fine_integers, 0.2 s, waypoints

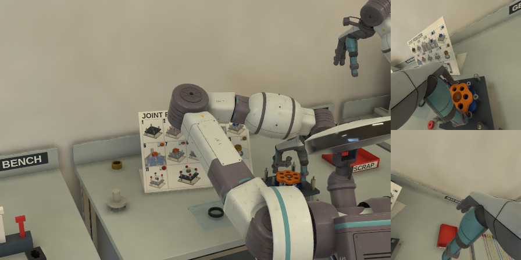R 720 -221 459, 0 0 -100, 100 0 0, 119, tips 21 -13 152, 30 130 154, 6 130 155. L 591 2 107, -1 0 -100, -73 -68 1, 62, tips 22 0 153, 21 -110 154, 9 -55 83. Base. Camera -960 575 959, 91 -14 -39, -14 -99 2
71974,-22061,45887,22185,22191,24,11900,2128,-1348,15194,2995,12958,15361,573,13024,15451,59147,225,10716,28723,-12582,-142,6229,2157,9,15347,2135,-11019,15450,855,-5499,8296,0,0,0

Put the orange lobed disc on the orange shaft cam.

71972,-22097,45884,22186,22191,24,11900,2126,-1344,15195,2996,12954,15362,572,13019,15452,59144,228,10467,28726,-12580,-133,4689,2201,-695,15390,2181,-10389,15510,857,-5489,8284,-5,-11,-1
